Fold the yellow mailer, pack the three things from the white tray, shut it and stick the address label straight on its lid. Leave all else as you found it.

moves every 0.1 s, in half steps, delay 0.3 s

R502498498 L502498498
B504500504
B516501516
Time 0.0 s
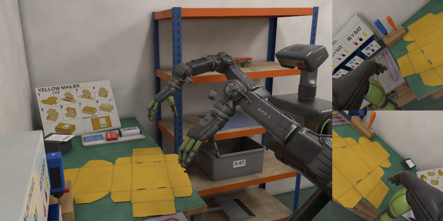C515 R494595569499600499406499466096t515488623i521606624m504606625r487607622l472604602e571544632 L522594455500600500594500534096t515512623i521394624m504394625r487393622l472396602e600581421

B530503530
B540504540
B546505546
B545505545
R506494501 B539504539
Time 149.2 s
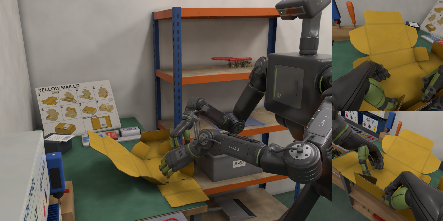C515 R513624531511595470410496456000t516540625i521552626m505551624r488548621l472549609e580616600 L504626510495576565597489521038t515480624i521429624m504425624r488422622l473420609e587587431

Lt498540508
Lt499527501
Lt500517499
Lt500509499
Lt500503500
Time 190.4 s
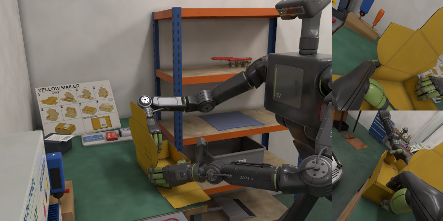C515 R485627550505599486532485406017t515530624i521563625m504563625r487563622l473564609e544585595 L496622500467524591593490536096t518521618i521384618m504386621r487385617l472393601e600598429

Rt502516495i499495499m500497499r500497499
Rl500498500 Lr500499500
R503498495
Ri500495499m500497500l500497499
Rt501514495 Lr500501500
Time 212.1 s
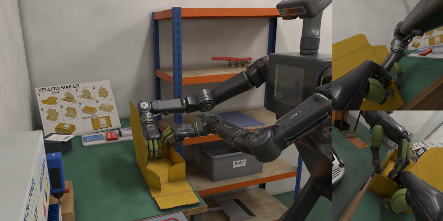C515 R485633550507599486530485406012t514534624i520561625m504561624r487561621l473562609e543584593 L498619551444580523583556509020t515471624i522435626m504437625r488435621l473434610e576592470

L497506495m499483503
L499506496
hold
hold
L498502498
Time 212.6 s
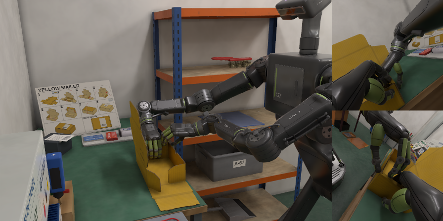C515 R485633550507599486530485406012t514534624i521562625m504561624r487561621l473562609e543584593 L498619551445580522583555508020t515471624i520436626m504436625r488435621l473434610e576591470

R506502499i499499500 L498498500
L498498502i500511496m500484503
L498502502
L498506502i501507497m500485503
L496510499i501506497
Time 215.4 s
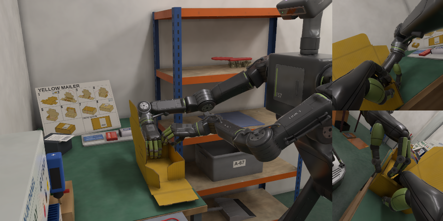C515 R485633550507599486531484406004t515538624i520557625m504557625r487557622l472557609e543584593 L499619551444579523582556509019t515470624i521437625m504435626r488435621l473434610e576591471

Rt501505498i500497499m500499499r500499500l500499500 Li499501500
Rt500499500i500501500m500501500r500501500l500501500
Rt500497500i500503500m500503500r500503500l500503500 L490520492m501490503
Rt500499500i500501500m500501500r500501500l500501500 L490520490
Rt500498500i500502500m500502500r500503500l500503500 L492518490t500501500m501490502
R503492497t500495500i500506500m500504500r500506500l500508500 L492518490m500490502
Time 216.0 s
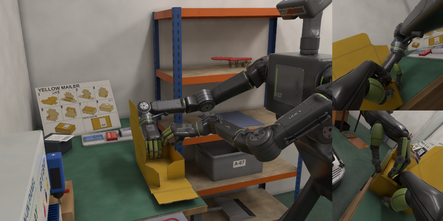C515 R485633550507599486531484406007t515536624i521558625m504558625r487558622l472558609e543584593 L499619551443579523582556509020t515470624i521436626m504435626r488435621l473434610e576591471

R497470495i500507500
R493442492t500496500i500507500
R493420496t500498500i501505500m500502500 Li499501499
R495414503501500504500t500496500i501506499m500503500r500503500l501502500 Lm499497500
R496426518498508498500 Lm499501499
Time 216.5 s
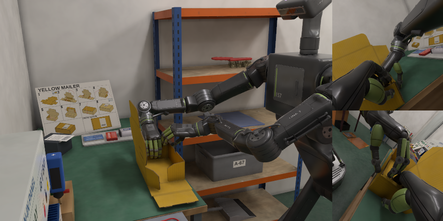C515 R485631550507599487531485406016t515532624i520563625m504563625r487564622l472565609e543583593 L499619551444580523582556508021t515471624i521436626m505434626r488435621l473434610e576591470

R497448532496516489500t500494500i501507499m500505500r501505500l500505500 Lm499503498
R500474545495522485500i501505500l500504500 Lt500499500i500499500m499503498r500503500l500503499
R502494549494528482500t501494500i500504501m500507500r500506500l500507500 Lt501493499i500501500m500505498
R498504547494530480500i499500501 Lm500505498
R494506536494528478500t500493500i499502501m500507500r500507500l500507500 Ll500501500
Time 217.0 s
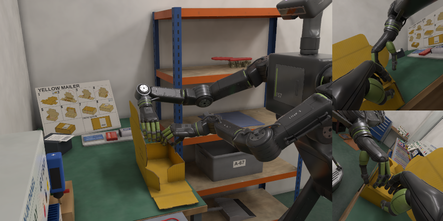C515 R484613554508599486525484404027t514527624i521572624m504567625r487568622l473569609e541579598 L498619551444580523583556508024t515471624i520437624m504428627r488435621l473434610e575591470

R491510523496528479500t500495500i500501500 Lm500502500
R489510514496530481500t500494500i500504500m500505500r500506500l500505500
R488512510496530481500t500495500i500504500m500504500l500504500 Li500502500
R487514505494528480500t500495500i500505500m500505500r500505500l500505500
R486514499494528480500t500494500i500505500m500505500r500505500l500504500
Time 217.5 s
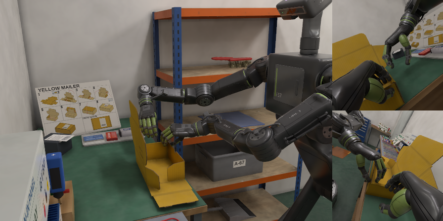C515 R483613564522595476495477403042t515519624i521576625m504576625r488576622l472578609e544579604 L498619551445580523583555508018t516468624i521436624m504434624r488438621l473437609e575591470

R484514497496528481500t500495500i500505500m500505500r500505500l500505500
R483514494496530481500t500494500i500505500m500506500r500505500l501503500
R483514492494530480500i500504500r500504500l500504500
R485516493494528480500t500494500i500506500m500506500r500506500l500505499
R483514492496528481500
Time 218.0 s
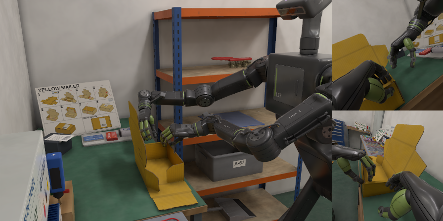C515 R479617565532588464464477410057t515511624i521583625m504583625r487584622l472585609e544580603 L498619551444580522583555508017t516466624i521434625m504435625r488438621l473437609e575591470

R483514492496530479500t500493500i500506500m500506500r500506500l500505498
R485516495494530480500i500504500
R485518495494528480500t500493500i500506500m500506500r500506500l500506498
R485516493496528481500i500505500m501505500r500505500 Lt500499499
R486514489496530481500t500494500i500507500m501507500r500507500l500507497
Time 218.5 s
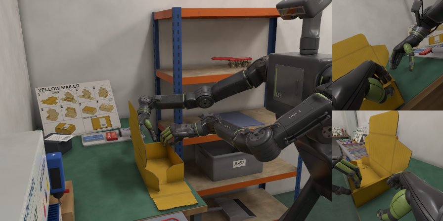C515 R474622562537578449433484427074t515502624i521592625m503592625r487592622l472592608e544582601 L498619551444580522583555508017t516466624i521434625m504435625r488438621l473437609e575591470

R488516487496528481500t500495500
R493514474496524483500t500495500i500504500m500505500r500505499l500504498e514520503
R498512461497520487500i500502500
R506512452
R513508450
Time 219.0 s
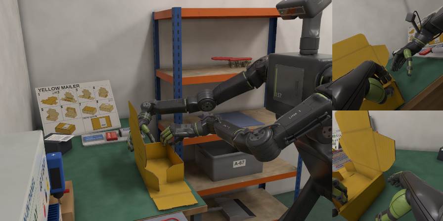C515 R470626560536569437416494446091t514494624i521600625m504600625r487600622l472600605e546586601 L498619551444580522583555508017t516466623i521434625m504435625r488438621l473437609e575591470

R509502467
R505498489
hold
hold
R504498499
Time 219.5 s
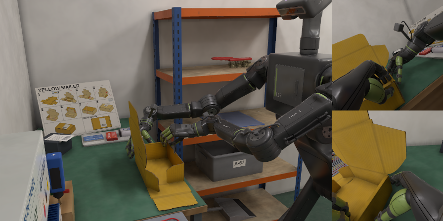C515 R471629549534566433411499454096t514491624i521603625m504602625r487603621l472602604e550592600 L498619550444580523583555508017t516466623i521434625m504435625r488438621l473437609e575591470

R506500499 L499518496
R506500499 L499520496
R508498500500500500500 L499522496
R508498500i500497501
R508500500i501496501
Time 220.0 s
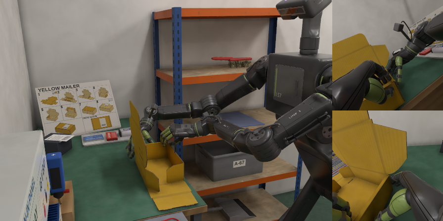C515 R472629549534566433411499454096t514491624i521604625m504602625r487603621l472602604e551593600 L498619551444580522583555508017t516466623i521434625m504435625r488438621l473437609e575591470

Ri501494502
hold
Ri502493502
Ri502492502 L499520496
Ri502491503
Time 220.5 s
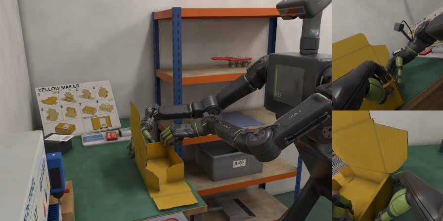C515 R473629549533566433411499455096t514491624i520606624m504602625r487603621l472602604e552594601 L498619551444580523583556508017t516466623i521434625m504435625r488438621l473437609e576591470

hold
Ri501492503
Ri501490503
Ri501489503
R506498501500494500500
R503498503500490500500i501489503
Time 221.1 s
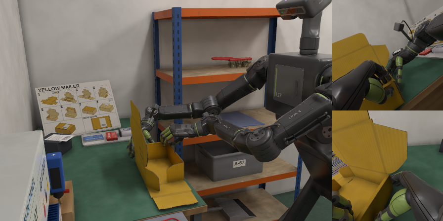C515 R472629549533566432411499455096t514491624i521605624m504602625r487603621l472602604e552594601 L498619551444580523583556508017t516466623i521434625m504435625r488438621l473437609e576591470

R502500500500488500500
R502498500500486502500
R504498501500486502500
R503498503502488500500
R502498502502488500500
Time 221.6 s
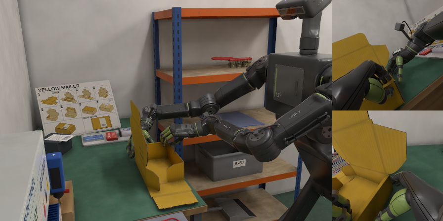C515 R472628550538565434414499449096t514491624i521603625m504602625r487603621l472602604e549591599 L498619551444580523583556508017t516466623i521434625m504435625r488438621l473437609e576591470

R504498501500486500500i502490503
R504498501500488502500 L499522496
R506498499500492502500e470446469 L499524496
R510498500502494500500i502490502e483468482
R512496501i502490502 L499526494
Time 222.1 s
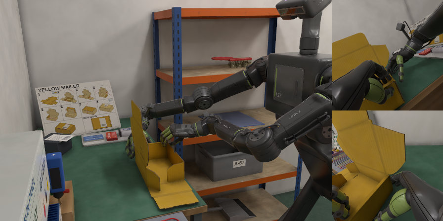C515 R471628551544565439420499441096t514491624i521603625m504602625r487603621l472602604e541581593 L498619551444580523583556508017t516466623i521434625m504435625r488438621l473437609e576591470

R510498500500496500500 L497526493
R512500501 L497528493t499498500
hold
hold
Ri502489502
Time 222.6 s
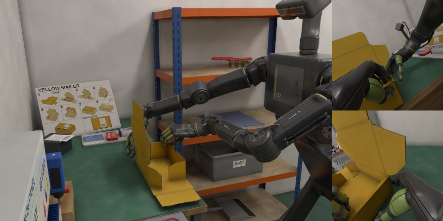C515 R471628550546566440421499439096t514491624i521602625m504602625r487603621l472602604e537573588 L498619551444579523582556508017t516466623i521434625m504435625r488438621l473437609e576591470

Ri502490502
R508502502i503490502
R503504503502502502500i503491501e520540521
R505504503502508502500i503492501e544576544
R510500502501512504500i503495501
R508498500501512504500i502497500
R506500499502512502500i502498500 L498522491
